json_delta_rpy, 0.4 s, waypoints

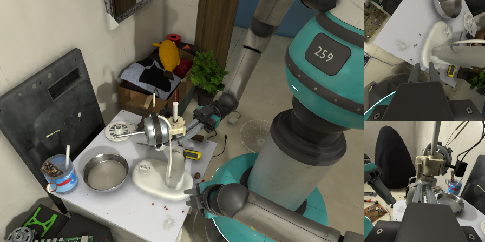R 218 -209 210, 93 35 -7, 35 -94 -1, 8. L 238 -75 106, 12 -56 -82, -13 -83 54, 20. Camera 431 223 752, -32 -64 -70, -92 40 6

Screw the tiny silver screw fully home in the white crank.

{"right": {"position": {"x": 0.3, "y": -1.8, "z": 0.0}, "rotation": {"roll": 0.0, "pitch": -0.1, "yaw": 17.7}, "grip": 0.00}}
